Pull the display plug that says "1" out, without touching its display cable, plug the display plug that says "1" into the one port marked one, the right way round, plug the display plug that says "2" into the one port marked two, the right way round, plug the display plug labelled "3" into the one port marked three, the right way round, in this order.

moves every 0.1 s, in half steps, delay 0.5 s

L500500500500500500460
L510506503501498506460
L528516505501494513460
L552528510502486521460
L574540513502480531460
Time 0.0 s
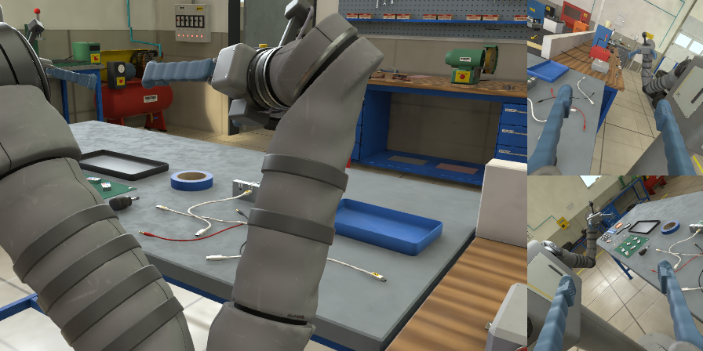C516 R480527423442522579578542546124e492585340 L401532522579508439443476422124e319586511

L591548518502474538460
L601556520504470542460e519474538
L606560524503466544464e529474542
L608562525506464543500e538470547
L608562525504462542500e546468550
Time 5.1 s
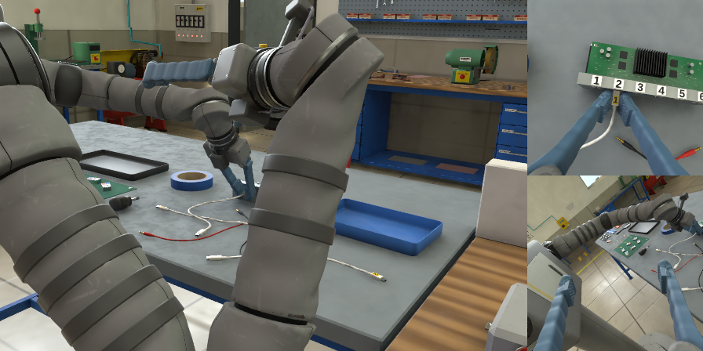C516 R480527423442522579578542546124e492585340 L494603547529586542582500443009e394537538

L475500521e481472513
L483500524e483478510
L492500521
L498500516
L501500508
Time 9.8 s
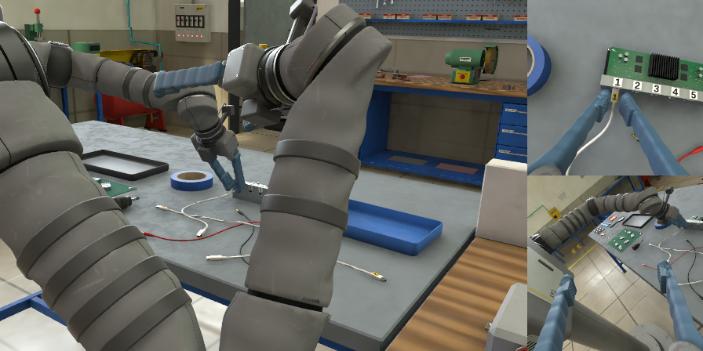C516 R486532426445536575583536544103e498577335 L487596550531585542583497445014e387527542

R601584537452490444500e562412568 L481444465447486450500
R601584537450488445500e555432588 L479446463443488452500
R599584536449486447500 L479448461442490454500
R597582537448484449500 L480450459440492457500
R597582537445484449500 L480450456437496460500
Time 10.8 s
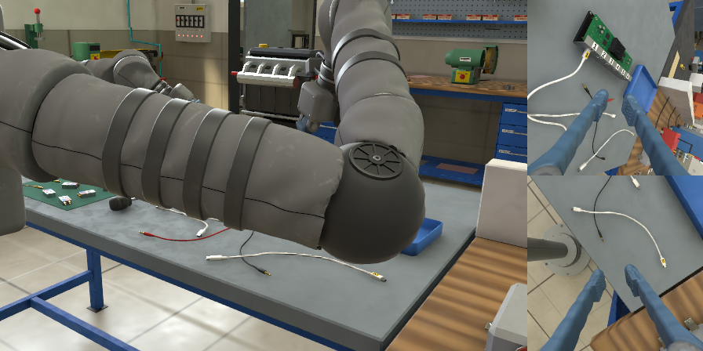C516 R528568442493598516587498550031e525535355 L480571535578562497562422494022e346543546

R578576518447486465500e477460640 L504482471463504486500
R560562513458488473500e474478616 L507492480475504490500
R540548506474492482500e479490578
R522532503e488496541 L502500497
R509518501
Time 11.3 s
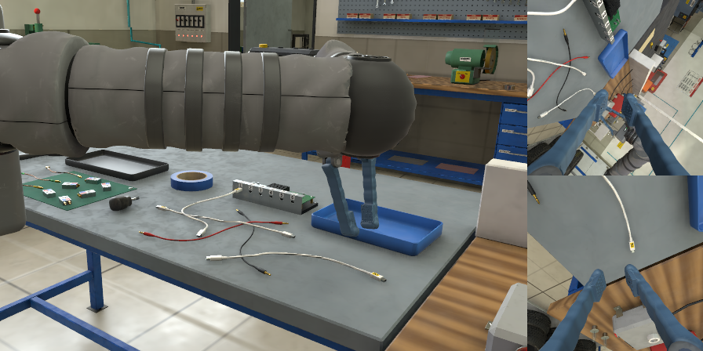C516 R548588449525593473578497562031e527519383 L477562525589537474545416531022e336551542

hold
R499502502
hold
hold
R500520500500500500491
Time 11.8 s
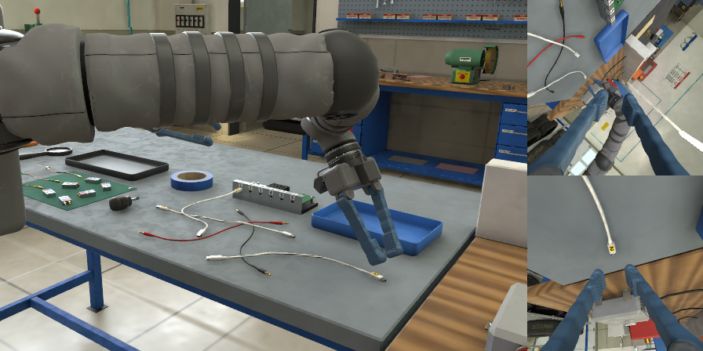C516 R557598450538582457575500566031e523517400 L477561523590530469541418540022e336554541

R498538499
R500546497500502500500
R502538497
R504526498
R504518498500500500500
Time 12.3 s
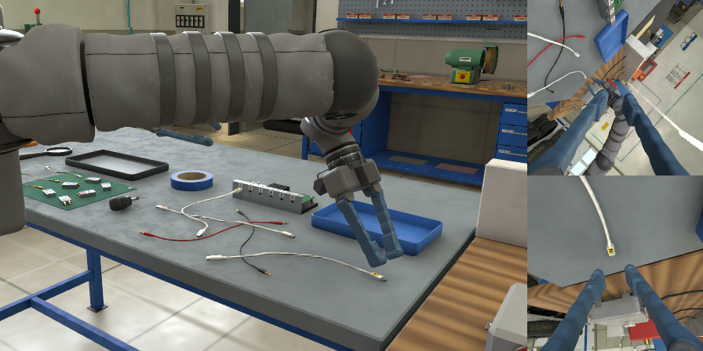C516 R557598450538582458574500567031e523517400 L477561523590530469541418540022e336554541

hold
hold
hold
R501504498500500500490
R501504498500500500490
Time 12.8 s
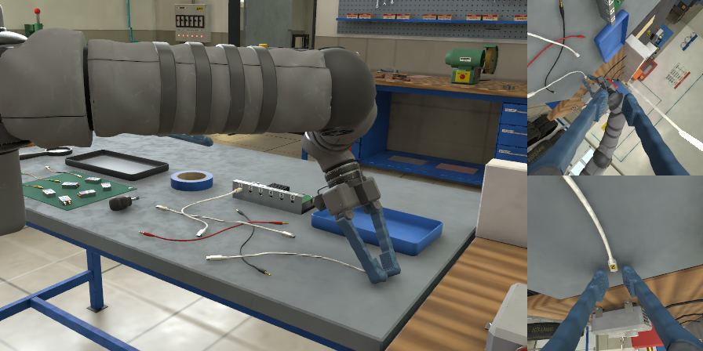C516 R557606450538582457575500566022e523522401 L477561523590530469542418540022e336554541

R501504498500500500490
R501504498500500500485
hold
hold
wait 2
R498484503
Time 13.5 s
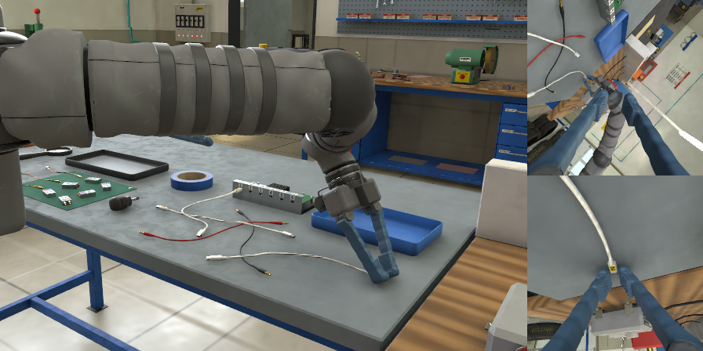C516 R557606450538582457575500566010e523522401 L477561523590530469541418540022e336554541

R491462509502498501500
R479438527514492508500
R462426544530486514500
R445428564542480520500
R432432579551476521500
R424440591555474522500
R417446596557472523500e513528440
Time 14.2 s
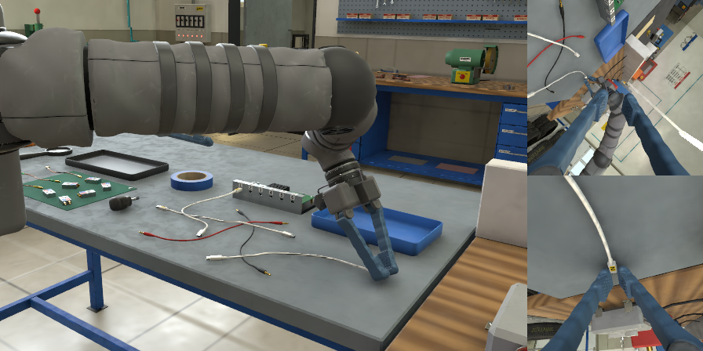C516 R556603451538582458574500567009e523518399 L477561523590530469542418540022e336554541

R415452599558472522500
R414458601558472522500
R414462601559472520500
R411466601562472520500
R410468603563472518500
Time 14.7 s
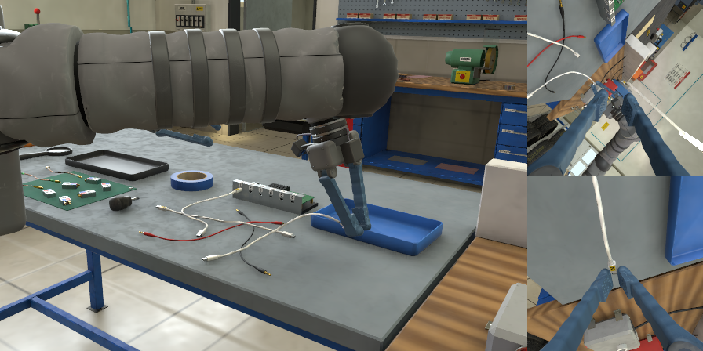C516 R543588466529595494564485576009e527516386 L477561523590530469541418540022e336554541

R410468603562472517500
R408470602563472515500
R408472602563472515500
R408474602564474513500
R409476600564476513500
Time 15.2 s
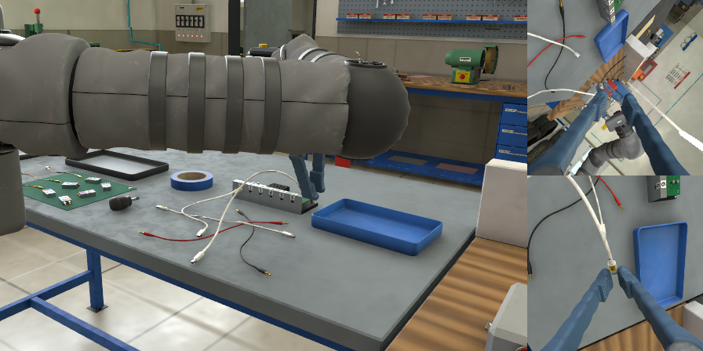C516 R524579488512591541551459576009e527528379 L477561523590530469542418540022e336554541

R416480590560480513500
R428482577552482510500
R446488560541486507500
R463492542528492505500
R478498524517496504500
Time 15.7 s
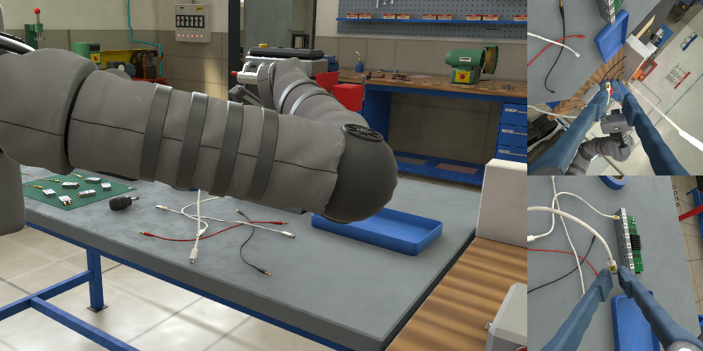C516 R504572511491563577543433561009e523546380 L477561523590530469542418540022e336554541

hold
hold
hold
hold
hold
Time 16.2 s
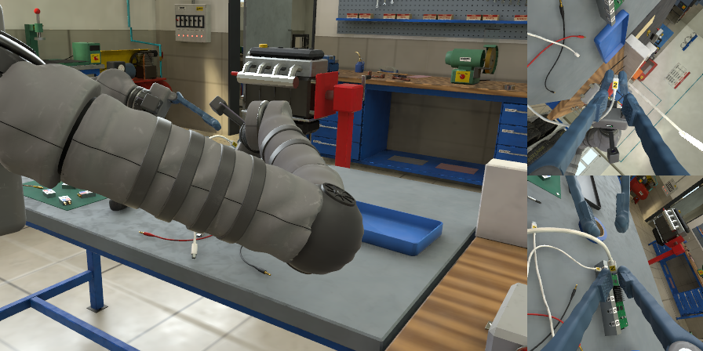C516 R491569525478535591541419541009e518559384 L477561523590530469542418540022e336554541

hold
hold
hold
L517506493497502500500
L534512487
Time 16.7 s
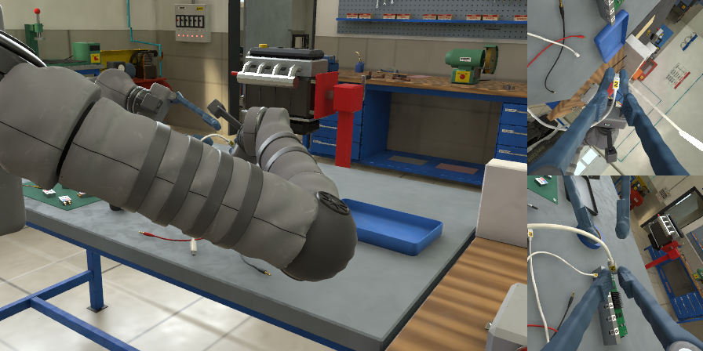C516 R490569525477533592542418540009e517560384 L477561523590530469542418540022e336554541

L543516484497502500500
L539514486
L527510490
L516506494
L508502499
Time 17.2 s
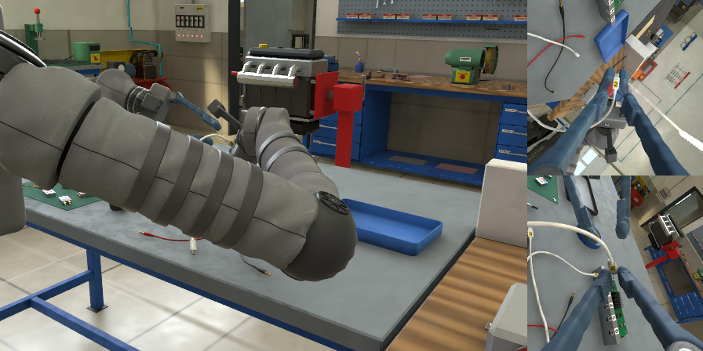C516 R490569525477533592542418540009e517560384 L479561522590530468542418540022e339555541

L503500500
hold
L500500500500500500478
L500500500
hold
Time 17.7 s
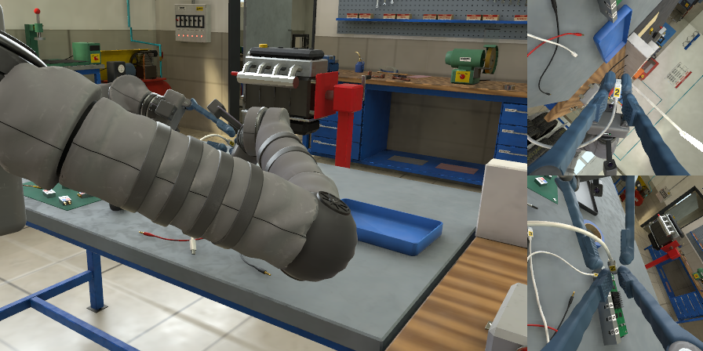C516 R490569525477533592542418540009e517560384 L486564520589530467542419540022e345557541

hold
hold
hold
hold
hold
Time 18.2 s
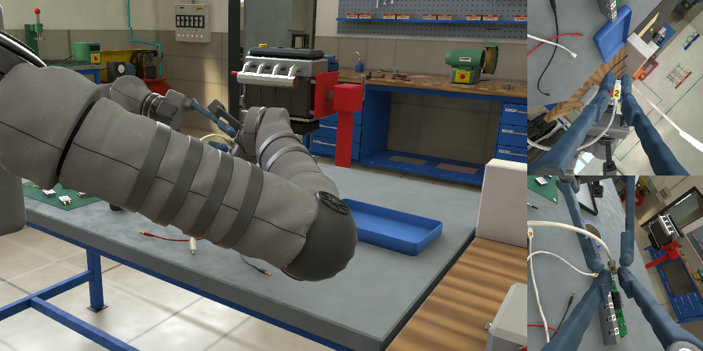C516 R490569525477533592542418540009e517560384 L486564520589530467542419540010e345557541

R500500500501500498515
hold
hold
hold
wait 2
R503498492 L493502507
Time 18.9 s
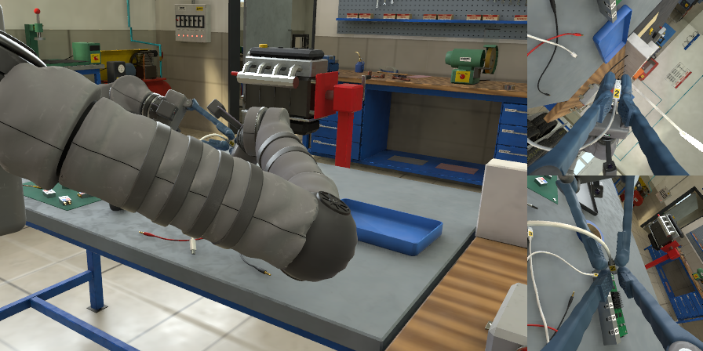C516 R490569525478533592541418539011e517560384 L486564520590530467542419540009e345557541

R509494480 L481508516
R519488462 L477518525512498504500
R528484446 L485530528534496511500
R540482433 L496540529553496518500
R549482424 L505546531564496523500
R555482422 L508548530568496529500e541448522
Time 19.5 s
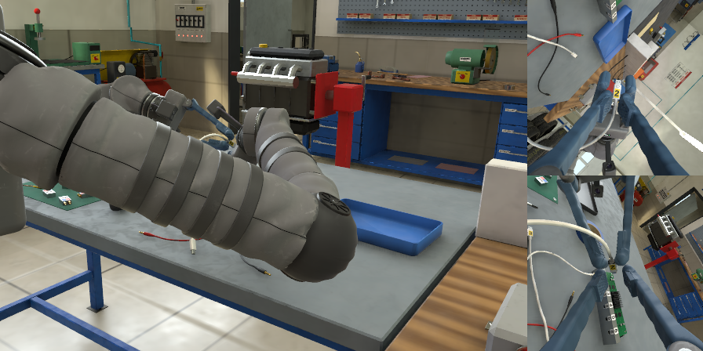C516 R491568524478533592541418539024e518560383 L485564521590530467542419540009e344557541

R558484421 L511548530570498533500
R561484421 L511548530569500537500
R562484423 L511550530567504540500
R558486428 L512550528565506543500
R553488435 L513548526562510547500
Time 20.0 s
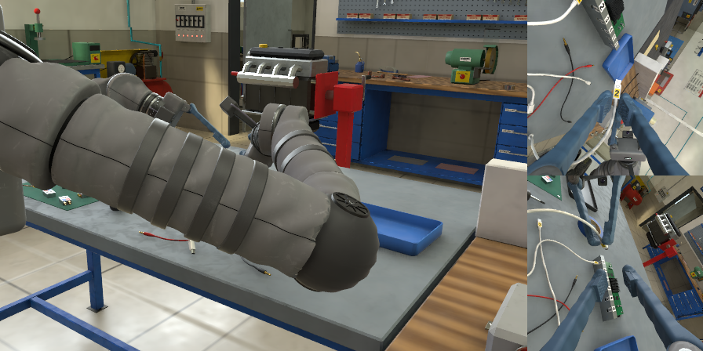C516 R499564510478533592541418539024e521554367 L483573527585550484552415510009e345550544

R544492448 L513548526559512549500e607436497
R534492463 L511548525556514552500e613432489
R519496477 L511548525554514555500
L510548524550516557500
L513550524540514551500e611448464
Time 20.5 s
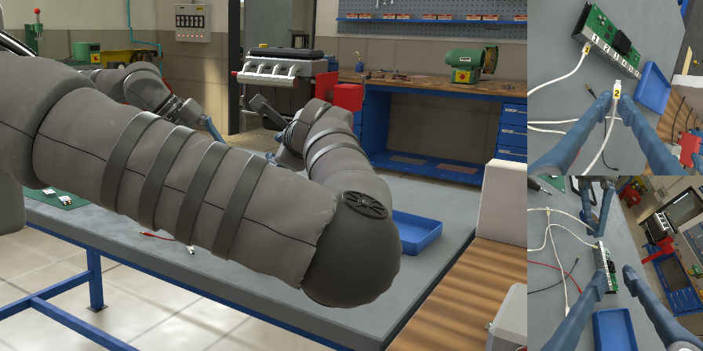C516 R513561493478533592541418539024e521549350 L486584533566574513574440470009e362539547

L514556525526510536500e585466467
L515554523514504518500e553490477
L513546519505502506500
L509530511
L504516505
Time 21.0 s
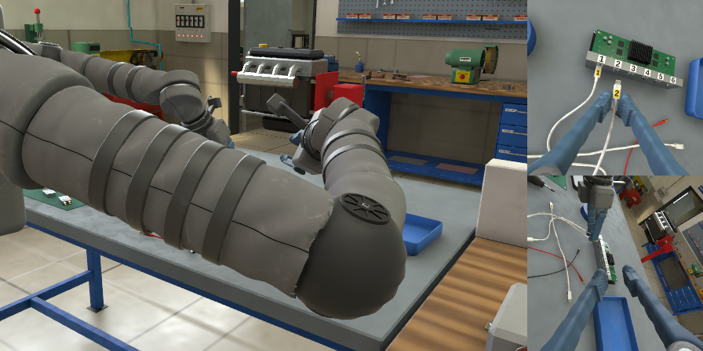C516 R517560488478533592541418539024e520548346 L489595539536584539583490445009e387526542

hold
hold
hold
hold
hold
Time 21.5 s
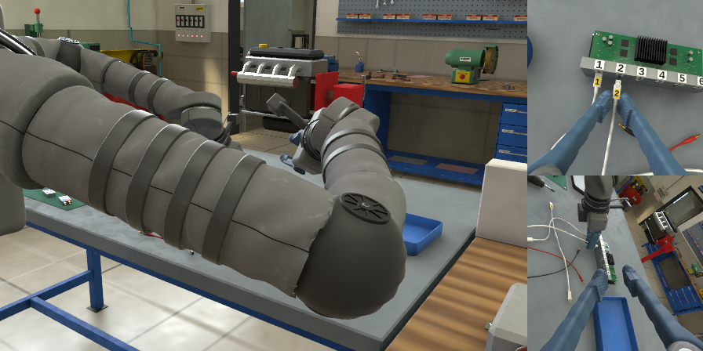C516 R517560488478533592541418539024e520548346 L491603543530585544582500443009e395526539

hold
hold
hold
hold
hold
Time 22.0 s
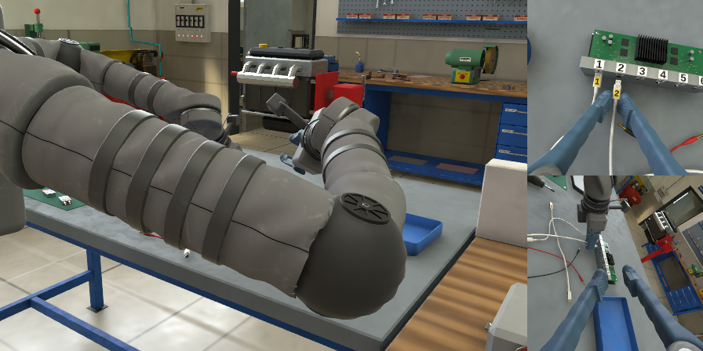C516 R517560488478533592541418539024e520548346 L491603543531584544582500443009e394526539

hold
hold
hold
hold
hold
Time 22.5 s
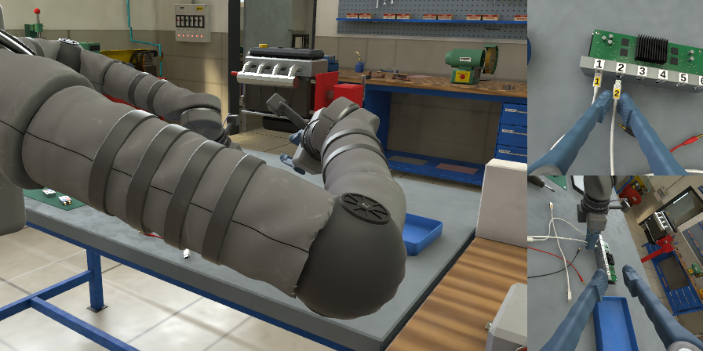C516 R517560488478533592541418539024e520548346 L491604543531585544582500443009e394526539

hold
hold
hold
hold
L502500501
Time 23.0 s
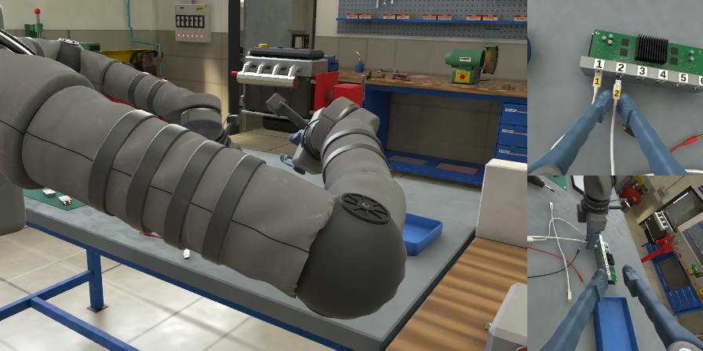C516 R517560488478533592541418539024e520548346 L491604543531585544582500443009e394526539

L502500504502500501500
L503500507503500502500
L503500507
L503500507
L504500508
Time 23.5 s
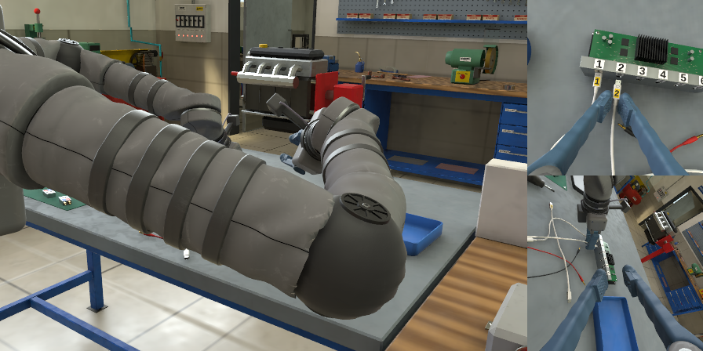C516 R517560488478533592541418539024e520548346 L491603543531584544582500443009e394526539

L506498509
L508498513
L508498516
L510498517
R502500501 L511498520
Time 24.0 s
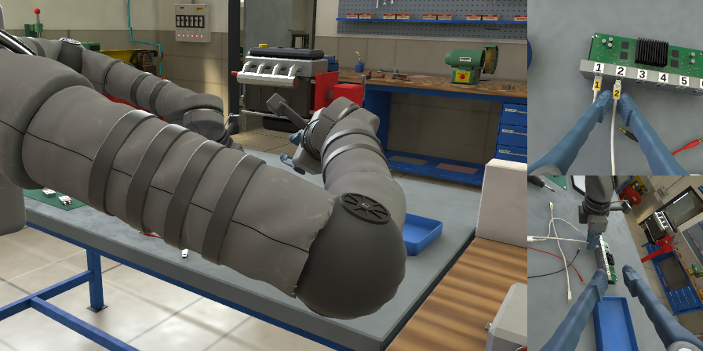C516 R517560488478533592541418539024e520548346 L492604544530584545582501443009e395526538

L511498520
hold
L505498511
L502498504
L500500500
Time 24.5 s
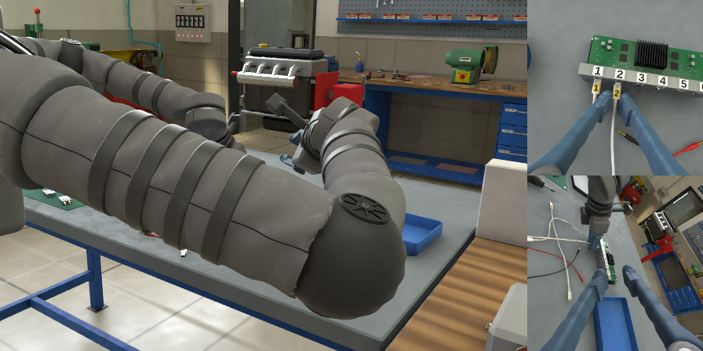C516 R517560488478533592541418539024e520548346 L493603545529585544582501443009e396526538

L498500496
hold
hold
L500500500
hold
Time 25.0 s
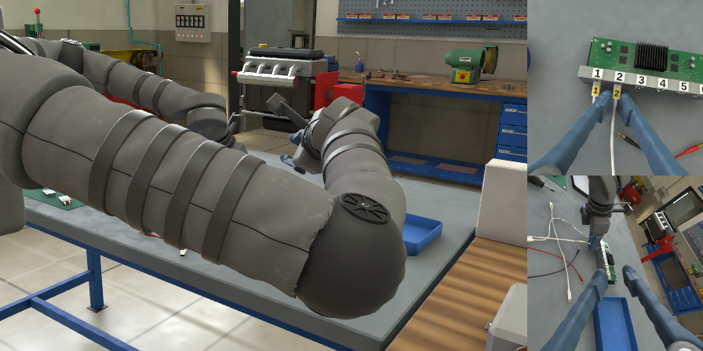C516 R517560488478533592541418539024e520548346 L493603546529584545582501443009e396526538

hold
hold
hold
L500500500500500500510
L500500500500500500505
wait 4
R492504504498498503506 L498492496
R475510514493496507500 L494476491
R454518531486494512500 L486454492500500500516
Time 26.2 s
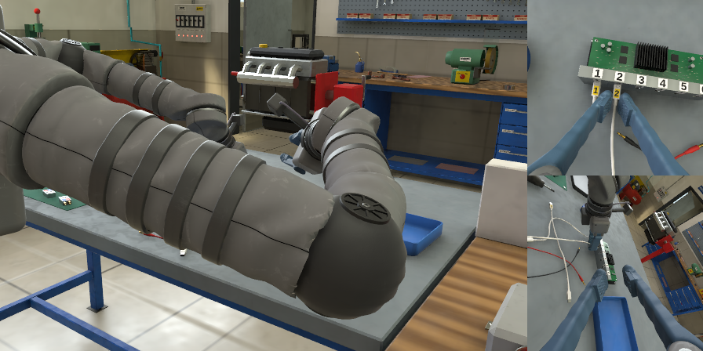C516 R517560488478533592541418539024e520548346 L493604546530584545582501443014e396526538

R430528544478492517500 L476434503
R413536556473490520500 L456422518500498500500
R399542563468488524500 L432420530499494502500
R394546567465488525500 L411424540499492502500
R390548569464490523500 L399430546499490502500
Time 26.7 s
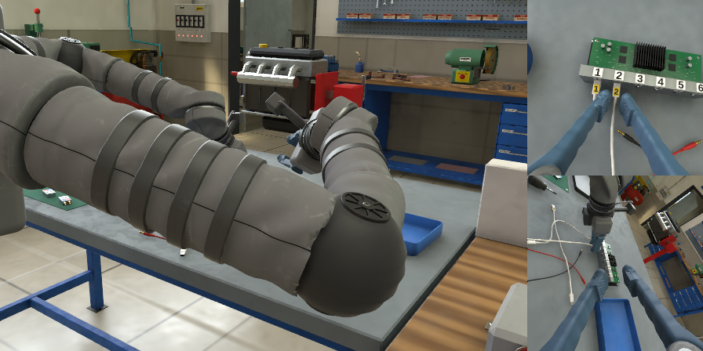C516 R513562490474535590544421543024e520548349 L492600545530584545582501443014e395524539

R391550567462490522500 L392438549500492500500
R391550567462490522500 L388444551500490500500
R392552566461492521500 L385450551499490502500
R392554566461492521500 L385452551499490502500
R393556564459494520500 L385454551499492502500
